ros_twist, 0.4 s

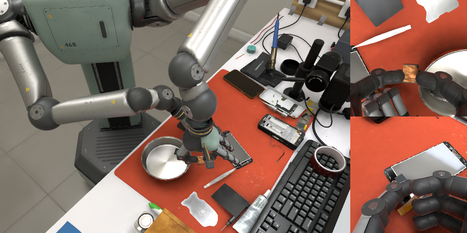R 417 406 17, 26 77 -59, 96 -16 21, 0, tips 0 0 145, 23 11 108, 0 12 108, -23 11 108. L 541 321 79, 3 9 -100, 1 -100 -9, 12, tips 0 18 129, 23 -94 136, 0 -12 131, -23 -90 139. Camera 920 203 738, -64 7 -77, 11 99 0

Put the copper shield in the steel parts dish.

right_twist: {linear: {x: 0.000, y: 0.000, z: 0.000}, angular: {x: 0.00, y: 0.00, z: 0.00}}
right_gripper: {position: 0.000}
right_thumb: {thumb_x: 0.000, thumb_y: 0.000, thumb_z: 0.000}
right_index: {index_x: 0.000, index_y: 0.000, index_z: 0.000}
right_middle: {middle_x: 0.000, middle_y: 0.000, middle_z: 0.000}
right_ring: {ring_x: 0.000, ring_y: 0.000, ring_z: 0.000}
left_twist: {linear: {x: -0.035, y: -0.151, z: 0.005}, angular: {x: 0.16, y: 0.00, z: -0.69}}
left_gripper: {position: 0.000}
left_thumb: {thumb_x: 0.000, thumb_y: 0.000, thumb_z: 0.000}
left_index: {index_x: 0.000, index_y: 0.000, index_z: 0.000}
left_middle: {middle_x: 0.000, middle_y: 0.000, middle_z: 0.000}
left_ring: {ring_x: 0.000, ring_y: 0.000, ring_z: 0.000}
